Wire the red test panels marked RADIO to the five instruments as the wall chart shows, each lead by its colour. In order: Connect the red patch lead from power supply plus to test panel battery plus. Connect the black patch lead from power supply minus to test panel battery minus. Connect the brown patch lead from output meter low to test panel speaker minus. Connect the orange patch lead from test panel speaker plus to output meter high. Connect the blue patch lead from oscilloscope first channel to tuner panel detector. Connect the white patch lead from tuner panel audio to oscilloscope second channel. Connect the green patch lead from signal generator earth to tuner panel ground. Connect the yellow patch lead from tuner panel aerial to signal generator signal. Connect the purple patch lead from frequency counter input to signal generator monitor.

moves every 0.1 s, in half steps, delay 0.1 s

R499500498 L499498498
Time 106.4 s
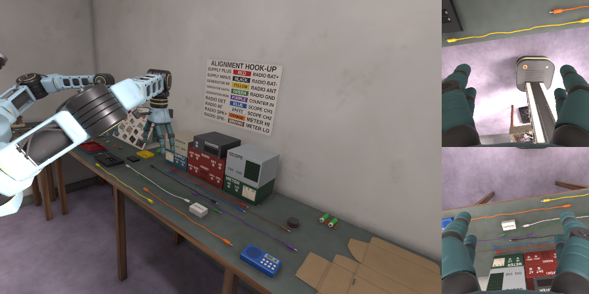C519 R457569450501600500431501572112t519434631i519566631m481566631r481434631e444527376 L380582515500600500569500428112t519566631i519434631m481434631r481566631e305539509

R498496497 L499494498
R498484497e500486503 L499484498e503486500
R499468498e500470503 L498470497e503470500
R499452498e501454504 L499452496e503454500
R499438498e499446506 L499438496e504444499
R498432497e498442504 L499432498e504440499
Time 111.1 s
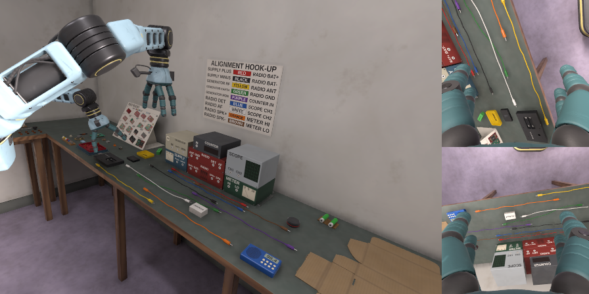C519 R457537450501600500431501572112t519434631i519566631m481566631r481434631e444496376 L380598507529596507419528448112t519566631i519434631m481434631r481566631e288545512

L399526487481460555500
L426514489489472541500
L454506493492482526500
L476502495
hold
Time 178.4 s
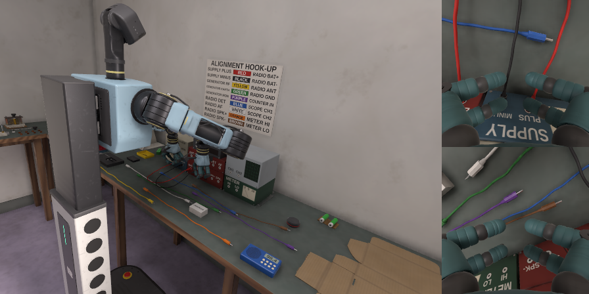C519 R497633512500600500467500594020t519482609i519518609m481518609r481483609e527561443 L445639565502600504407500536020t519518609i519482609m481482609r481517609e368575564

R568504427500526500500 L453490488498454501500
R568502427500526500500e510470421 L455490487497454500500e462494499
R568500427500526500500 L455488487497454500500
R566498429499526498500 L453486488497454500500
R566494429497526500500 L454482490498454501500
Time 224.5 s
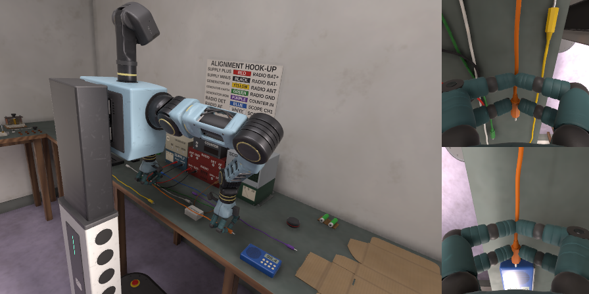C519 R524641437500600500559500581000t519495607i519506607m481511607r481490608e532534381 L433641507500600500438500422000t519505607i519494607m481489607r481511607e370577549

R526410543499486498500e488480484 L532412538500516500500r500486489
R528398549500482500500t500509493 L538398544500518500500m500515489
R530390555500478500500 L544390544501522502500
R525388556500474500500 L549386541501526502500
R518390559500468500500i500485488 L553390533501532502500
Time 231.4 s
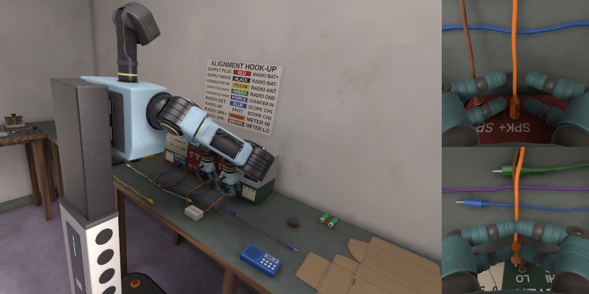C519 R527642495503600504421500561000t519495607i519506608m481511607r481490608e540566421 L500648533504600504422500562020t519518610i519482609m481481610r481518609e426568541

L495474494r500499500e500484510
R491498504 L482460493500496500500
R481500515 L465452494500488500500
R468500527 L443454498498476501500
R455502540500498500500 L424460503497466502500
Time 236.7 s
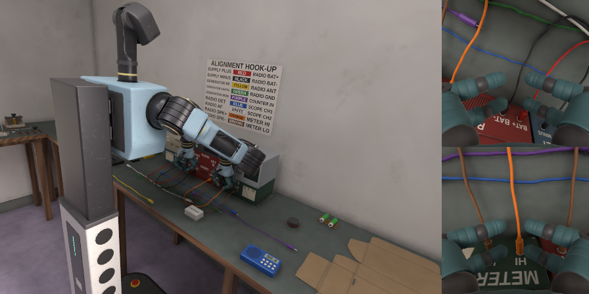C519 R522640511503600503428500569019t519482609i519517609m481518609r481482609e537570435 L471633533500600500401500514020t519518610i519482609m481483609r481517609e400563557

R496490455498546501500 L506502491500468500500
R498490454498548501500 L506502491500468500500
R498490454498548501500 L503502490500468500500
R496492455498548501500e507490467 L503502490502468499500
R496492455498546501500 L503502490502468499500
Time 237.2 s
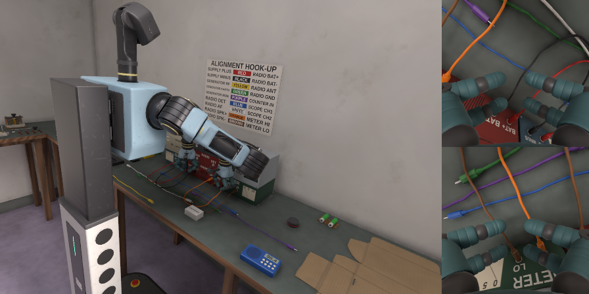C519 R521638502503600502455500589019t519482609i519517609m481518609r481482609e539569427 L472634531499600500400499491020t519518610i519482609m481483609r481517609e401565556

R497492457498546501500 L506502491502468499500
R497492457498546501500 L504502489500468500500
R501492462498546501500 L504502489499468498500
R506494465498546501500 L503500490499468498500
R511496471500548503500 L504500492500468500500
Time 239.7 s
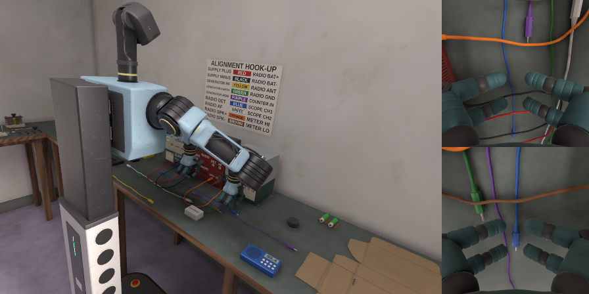C519 R531648484500600500567500574018t519483609i519517609m481517609r481483609e537569411 L476639525500600500439500421020t519518610i519482609m481483609r481517609e405573551

R500536503t500502499i500497499m500497499r500503499
R500540503t500505497i500492496m500492496r500507496
R498536501t500500501i500499501m500499501r500501501
R497528500t500499502i500502502m500502502r500498502
R497516500r500496503
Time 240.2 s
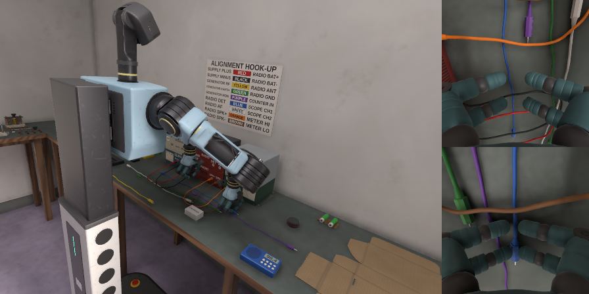C519 R531656485500600500567500574009t519486607i519512607m481513607r481487607e536573413 L476638525500600501439500421020t519518610i519482609m481483609r481517609e405572551

Rm500504503r500496503
Ri500503502m500504503r500497503
Ri500504502
Rt500497503i500504503m500504504r500496504
Ri500504503m500505504
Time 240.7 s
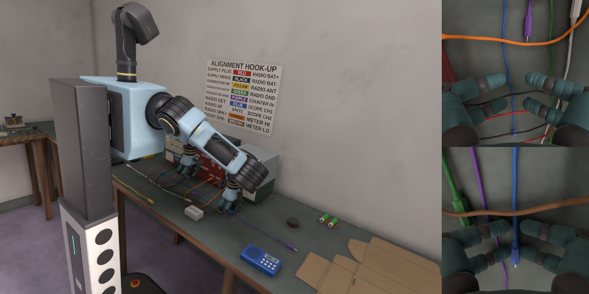C519 R531656485500600500567499574011t519486607i519513607m481513607r481486607e536573413 L476638525500600500439500421020t519518610i519482609m481483609r481517609e405573551

Rt500497503i500504503r500496504
R498510497t500497503i500504503m500505504r500496504
Rt500497504i500505504m500505504
Rt500496504m500505504r500495505
Rm500506504
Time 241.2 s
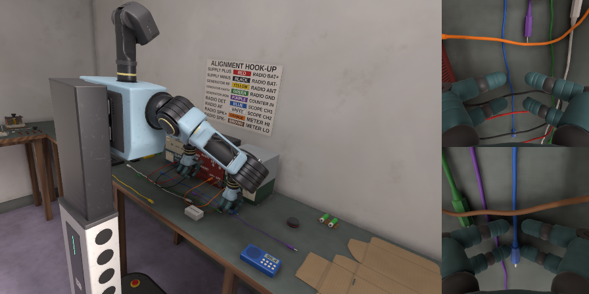C519 R532656485501600501567499574012t519486608i519515608m481514608r481486608e536573413 L476638525500600500439500421020t519518610i519482609m481483609r481517609e405573551

Rt500504502i500497502m500497502r500503502
Rt500504501i500496501m500496501r500504501
Rt500505500i500495500m500495500r500505500
Rt500505500i500495500m500501500r500500501
Rt500505500i500495500m500501500r500499500
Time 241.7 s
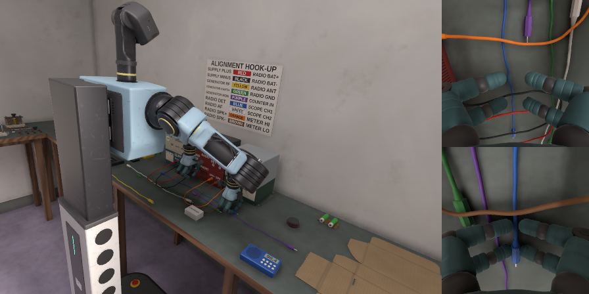C519 R531656485501600500567499574003t519491608i519510608m481513609r481488608e536573413 L476638525500600500439500421020t519518610i519482609m481483609r481517609e405573551

Rt500504501i500496501
Rt500504501i500496501
Rt500501500i500498500m500498500r500502500
Rt500504497i500493495m500492496r500508496
Rt500507494i500488490m500487491r500513491
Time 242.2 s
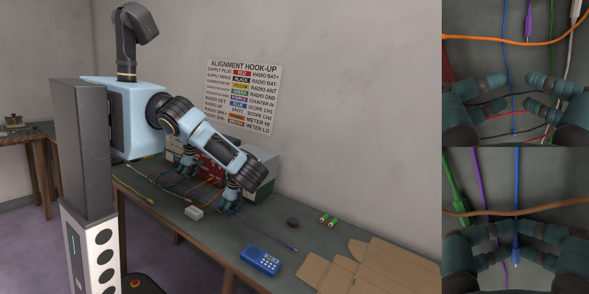C519 R531656485500600501567499574000t519494608i519508608m481512608r481488608e536573413 L476638525500600500439500421020t519518610i519482609m481483609r481517609e405573551

R498504497t500508493i500487489m500486490r500514490
R498488497i500487490
R498470497t500507495i500488491 L499500498
R499452498500502500500e512476493
R497448500
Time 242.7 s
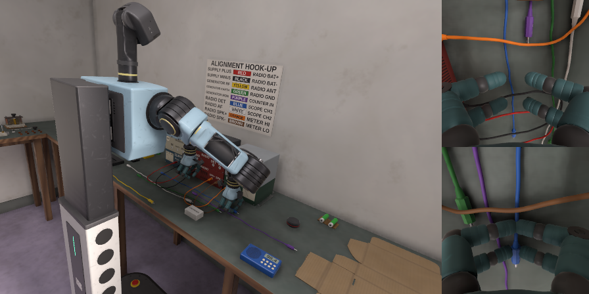C519 R531652485500600500568499574000t519495607i519507607m481511607r481490607e537571412 L476639525500600500439500421020t519518610i519482609m481483609r481517609e405573551

R497452500
R497466500
hold
hold
hold
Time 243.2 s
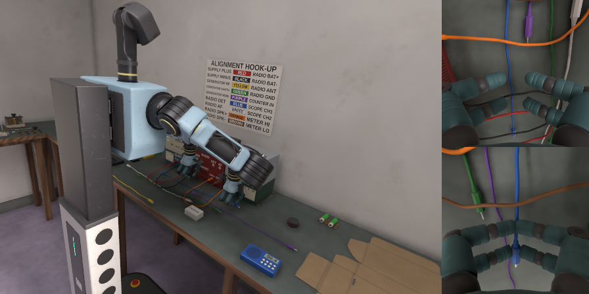C519 R531646485500600500568500573000t519495607i519507607m481511607r481490607e538568411 L476639525500600500439500421020t519518610i519482609m481483609r481517609e405573551

hold
R507492490500496500500 L499504498
R518484481500492500500 L500510497
R534478466500488500500 L503514498
R550476454500488500500 L503516498
R566480442500490500500 L502516496
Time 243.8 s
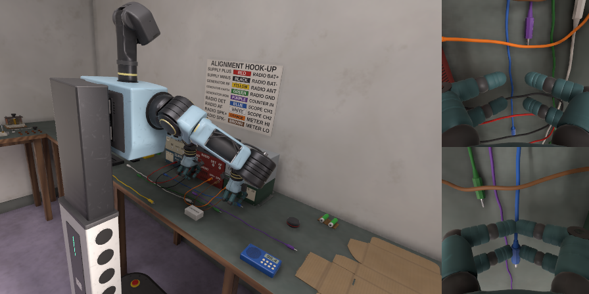C519 R537643480500600500564500577000t519495607i519507607m481511607r481490607e539564407 L477641525500600500439500421020t519518610i519482609m481483609r481517609e406573550

R580484434 L502516496
R588490427500496500500 L500512497
R592494427 L502510499
R592496427 L500508500
R589496429 L499508498
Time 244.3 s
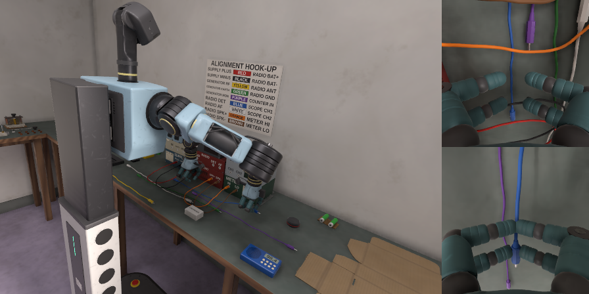C519 R557641464500600501561500579000t519495607i519507607m481511607r481490607e539554397 L478644524500600500439500421020t519518610i519482609m481483609r481517609e407574549

R578496438499500498500 L500510497
R563496447 L500512497
R540498467 L503518498497502500500
L505522496
L503520498
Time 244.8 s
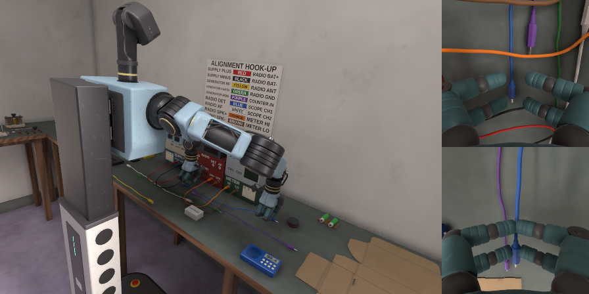C519 R567641456500600500561500579000t519495607i519507607m481511607r481490607e539550394 L479647524500600500439499421020t519518610i519482609m481483609r481517609e407576547

L500510497500500500500
hold
hold
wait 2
L498510507502498499500
L495522514502496499500
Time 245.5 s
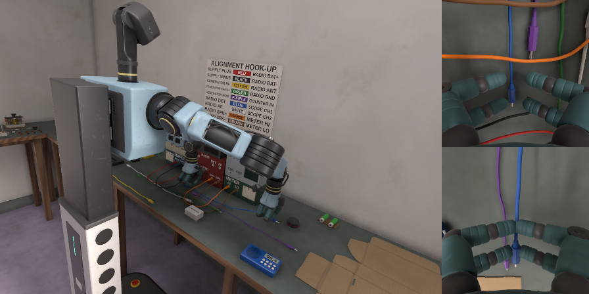C519 R567641456500600500561500579000t519495607i519507607m481511607r481490607e539550394 L479648524500600500439499421020t519518610i519482609m481483609r481517609e408576547

L495536514
L494542509
L495538504
L496532501
hold
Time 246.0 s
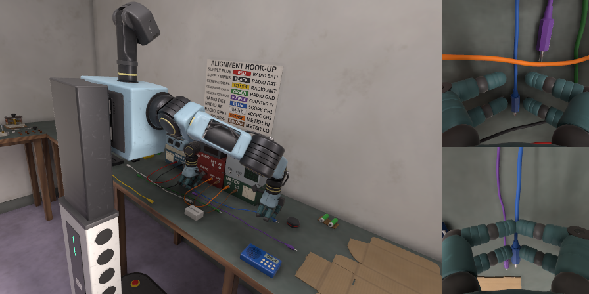C519 R567641456500600500561500579000t519495607i519507607m481511607r481490607e539550394 L479655526500600500440500420020t519518610i519482609m481483609r481517609e408579545

hold
hold
hold
Lt500496500i500505500m500505500r500496500
hold
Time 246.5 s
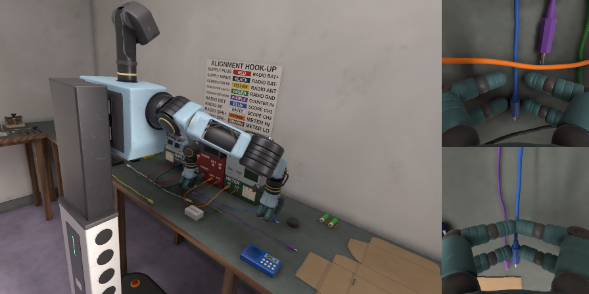C519 R567641456500600500561500579000t519495607i519507607m481511607r481490607e539550394 L479656526500600500440500420016t519516608i519484608m481485608r481516608e408579545

Lt500496501r500496501
Lt500496501i500504501m500504501r500496501
Lt500496501i500504501m500499501r500501501
Lt500496501i500504501
Lt500496501i500504501
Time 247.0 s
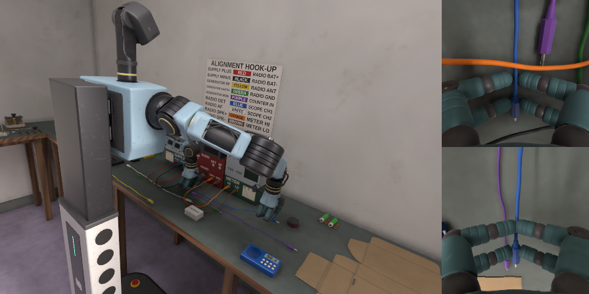C519 R567641456500600500561500579000t519495607i519507607m481511607r481490607e539550394 L479656526500600500440500420003t519509608i519490608m481488608r481513608e408579545

Lt500496501i500504501
Lt500496501i500504501
Lt500496501i500504501
Lt500499499i500502498m500502499r500498499
Lt500496496i500508494m500509495r500492495
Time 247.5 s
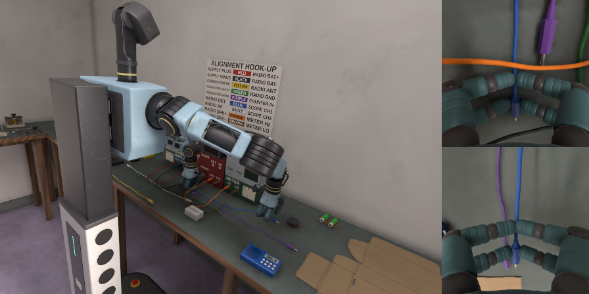C519 R567641456500600500561500579000t519495607i519507607m481511607r481490607e539550394 L479656526501600500440500420000t519506609i519492609m481487608r481514608e408579545

L497510502t500492494i500513490m500514491r500486491
Lt500491494i500514490m500513491r500487491
L496500501
L496486501t500492495i500512491e502490509
L496468501500498500500
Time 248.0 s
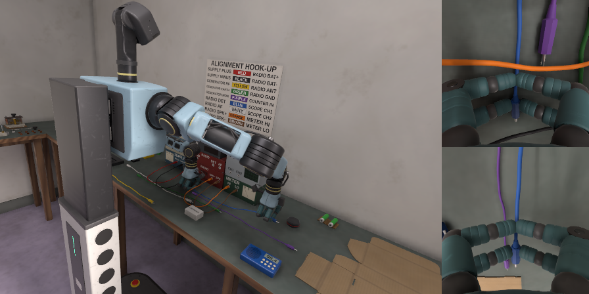C519 R567641456500600500561500579000t519495607i519507607m481511607r481490607e539550394 L479655526500600500440500420000t519506608i519494607m481489607r481511607e408579545

L497450500t500492494r500488492
L497446500
L497452500
L497466500m500512491
L497482500
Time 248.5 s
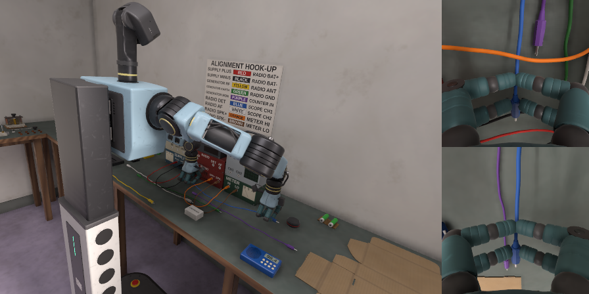C519 R567641456500600500561500579000t519495607i519507607m481511607r481490607e539550394 L479647526501600500441500420000t519506608i519494607m481489607r481511607e407575548

hold
hold
hold
R490490490t500509494i500486489m500485489r500515489 L491486492t500491492i500514488m500514489r500486489
R483480481t500509493i500486488m500485488r500515488 L483472481m500515489
R472470463 L470456465t500490492r500485489
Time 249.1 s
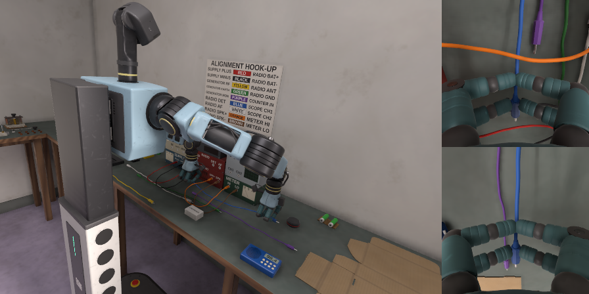C519 R567640455500600500561500579000t519495607i519507608m481511607r481490608e538549393 L478644525500600500440500420000t519506608i519494607m481490607r481511607e406575549

R459464450 L458446449
R446460430r500515488 L445444431i500514488m500515488e481492512
R435462419 L434446417r500485488
R427466408 L425456406
R422472401e456400458 L421466400
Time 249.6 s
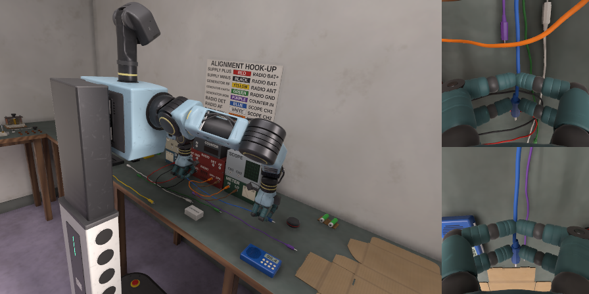C519 R556633441501600500561499579000t519495607i519507607m481511607r481490608e533532383 L467633510501600500440501420000t519505608i519494607m481490608r481511607e402574551

R419472398e448402462 L416472398
R422466401500500503500 L418468399
R430444415500498503500 L429446411498502501500
R443420438500496503500 L446422430498504501500e533490497
R463402485498488501500 L480402470500512503500e554444521
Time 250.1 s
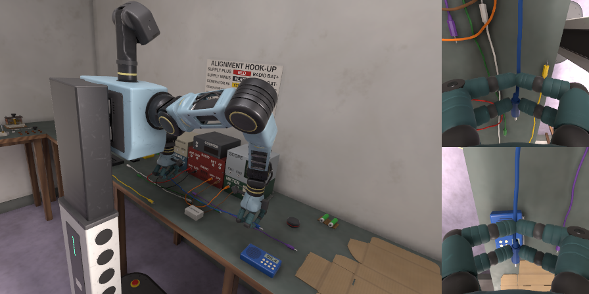C519 R543625423501600500561499579000t519495607i519507607m481511607r481490608e520510376 L453625492501600500440501420000t519505608i519494607m481490608r481511607e402577549

R484398532498480501500 L512398509501520502500e558414533
R496412574498470501500 L540412540502532503500e546414533
R499430597498462501500 L557428552500540503500
R493446603500456500500 L560444552500544503500
R487454601500452500500 L555454546501546502500
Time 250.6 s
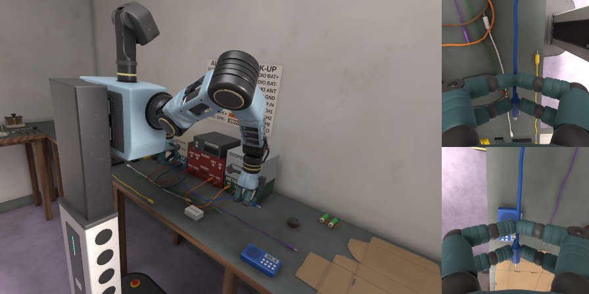C519 R540606435501600499543500591000t519495607i519507607m481511607r481490607e518507376 L459606497500600500424500435000t519505608i519494607m481490608r481511607e410562554

R478458593500452500500 L548460539501546502500
R471460588500452500500 L542460531503548500500
R466462581502452499500 L538462526503548500500
R466462577502452499500 L535462523502548499500e520456503
R465462572502452499500 L532464518501546502500e519444505
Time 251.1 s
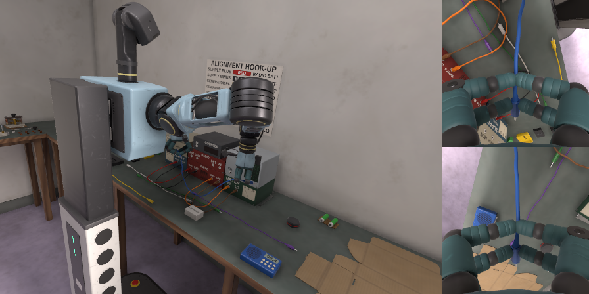C519 R535599451502600499513500599000t519495607i519507607m481511607r481490607e529519380 L468599504499600502408500462000t519505608i519494607m481490608r481511607e414554555

R464464571502454499500 L532464518502546499500e516444505
R467470576502454499500 L535470523502546499500
R472476579502452499500 L539476531502548499500
R478486583502452499500 L544486537502548499500
R482496582502452499500 L546496540502548499500
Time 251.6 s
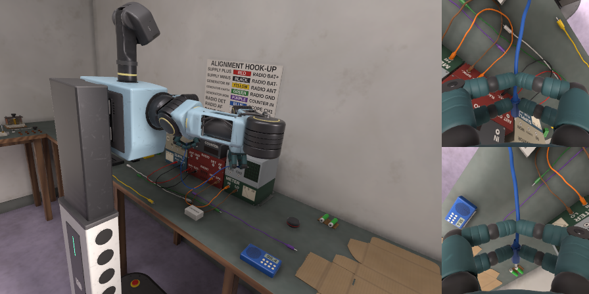C519 R529592467502600501479500598000t519495607i519506607m481511608r481490607e539545393 L476592509500600503400500495000t519505608i519494607m481490608r481511607e418546555

R482510579500454497500m500484488 L546510543502546499500
R483520573500454497500i500486488e511564590 L545520546503546500500
R484532571500452497500e508540577 L545532546503546498500
R487540568502452499500r500515488 L547542545503548498500
R489556564502452499500 L544562544503548498500
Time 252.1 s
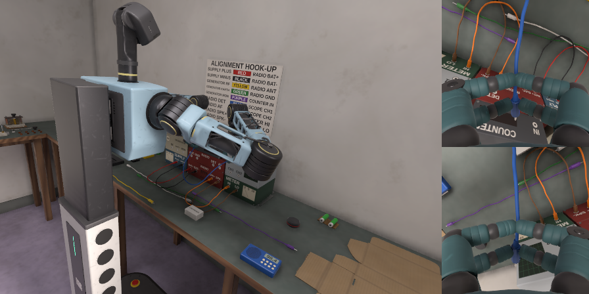C519 R527596483503600501447500585000t519495607i519506607m481511608r481490607e542560411 L487596518501600503404500529000t519505608i519494607m481490608r481511608e420546554

R492568559503454498500 L543578543503546498500
R495580549503460498500m500484487 L535598536502540499500
R497586535503466498500 L526610528500534497500
R497582522502476499500 L513608517500526497500
R500572513502484499500 L504598509502518496500
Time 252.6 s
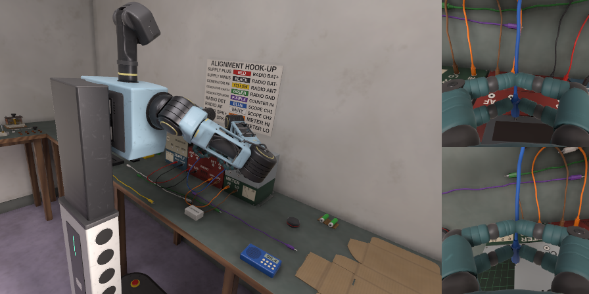C519 R526611494503600503425500566000t519495607i519506607m481511608r481490607e540567418 L495614526502600503417499556000t519505608i519494607m481490608r481511608e422554551

R499556506502490499500 L501576504
R500540503502492499500 L498556501502506499500
R498524501 L498532501
hold
hold
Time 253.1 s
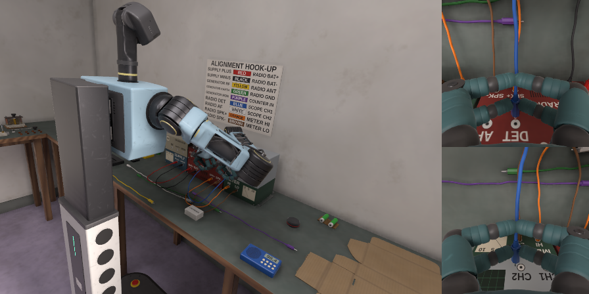C519 R526621495503600503420500560000t519495607i519506607m481511608r481490607e539569418 L496628527503600504421500562000t519505608i519494607m481490608r481511608e423558548

hold
hold
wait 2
L502496506
L504494512
L508494517
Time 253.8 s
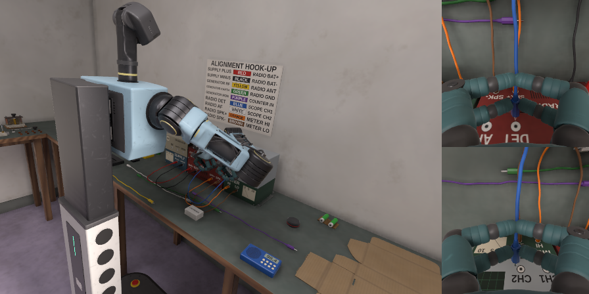C519 R526621495503600503420500560000t519495607i519506607m481511608r481490607e539569418 L496628528503600504421500562000t519505608i519494607m481490608r481511608e423558548

L509496516
L509500516
L508504514
L507504512
L507500512
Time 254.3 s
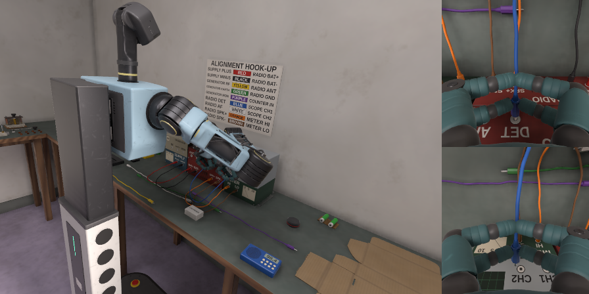C519 R526621495503600503420500560000t519495607i519506607m481511608r481490607e539569418 L499628531503600504421500562000t519505608i519494607m481490608r481511608e424558548

L508498514
L511498517
L512500519
L513498520
hold
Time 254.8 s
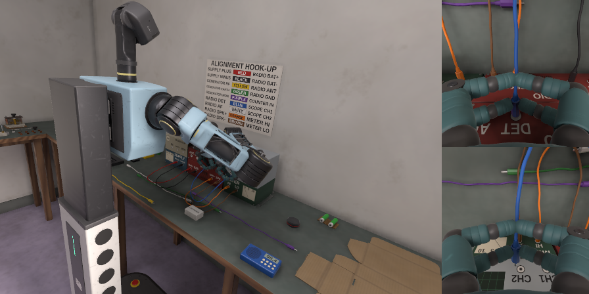C519 R526621495503600504420500560000t519495607i519506607m481511608r481490607e539569418 L500628533503600504422500562000t519505608i519494607m481490607r481511608e425558547

hold
L499500506
L494500499
L493500498
hold
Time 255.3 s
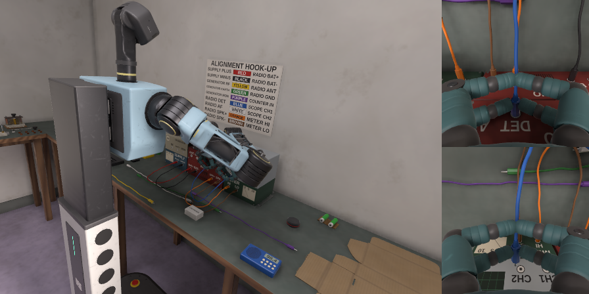C519 R526621495503600503420500560000t519495607i519506607m481511608r481490607e539569418 L500628533503600505422500562000t519505608i519494607m481490607r481511608e425558547

L496500498
hold
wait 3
Lt500492493i500513489m500513489r500487489
Lt500500497i500504495m500506495r500494495
Lt500509501i500492501m500496500r500503500
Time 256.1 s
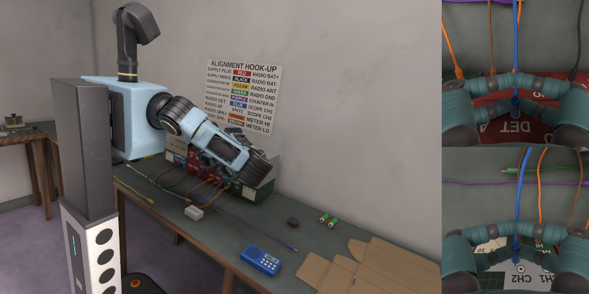C519 R526621495503600503420500560000t519495607i519506607m481511608r481490607e539569418 L500628533503600504421500562000t519505607i519494607m481490607r481511608e425558547

Lt500512502i500488502m500493502r500506502
Lt500512502i500487502m500492502r500507501
Lt500507501m500493502r500506501
Lt500502500i500497500m500497500r500503500
Lr500500501
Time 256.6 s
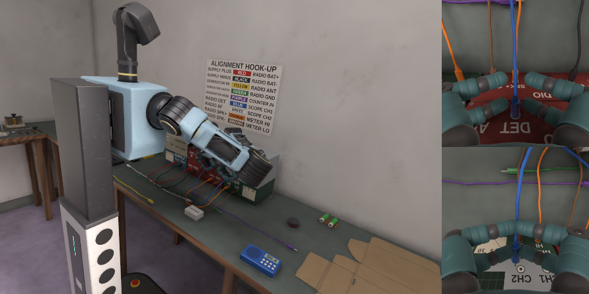C519 R526621495503600503420500560000t519495607i519506607m481511608r481490607e539569418 L500628533503600504421500562021t519519609i519482609m481482609r481518609e425558547

L496490498t500499500i500501500m500501500r500499500
L494476495
R491498504 L482462493500496500500
R483498513 L465452494500490500500
R469500526 L443454498497478500500
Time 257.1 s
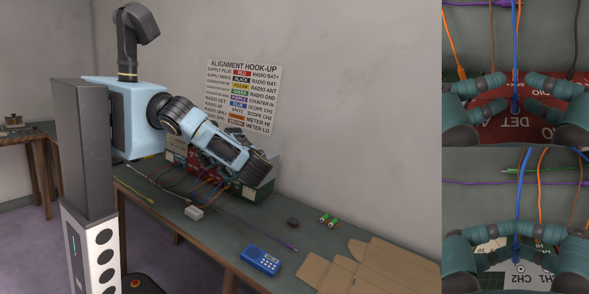C519 R526621495503600503420500560000t519495607i519506607m481511608r481490607e538570419 L499624532503600504421500561020t519518609i519482609m481482609r481518609e423556549

R455502540503502500500 L422460504496468501500
R451504548 L410466508494460502500
R453510551 L405472510495458504500
R470516546 L408474508495458504500
R488524537 L416478506495464504500e431490528
